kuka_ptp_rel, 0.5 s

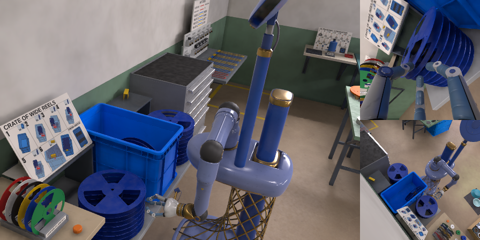R joints -93 88 -1 96 -88 77 5, 290 350 199, 98 0 -20, -20 0 -98, 29, tips 0 -23 147, 20 12 146, -20 11 147. Torso joints 591. Base. Camera -183 1425 1293, 29 -83 -47, -92 -37 10

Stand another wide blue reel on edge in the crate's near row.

PTP_REL {A1 2.76, A2 0.27, A3 -3.01, A4 -0.30, A5 -3.06, A6 -2.78, A7 0.05}
GRIP(12.9)
SET_thumb({thumb_x 0.0, thumb_y 9.3, thumb_z -0.1})
SET_index({index_x -6.3, index_y -3.8, index_z 0.0})
SET_middle({middle_x 7.9, middle_y -5.2, middle_z 1.0})
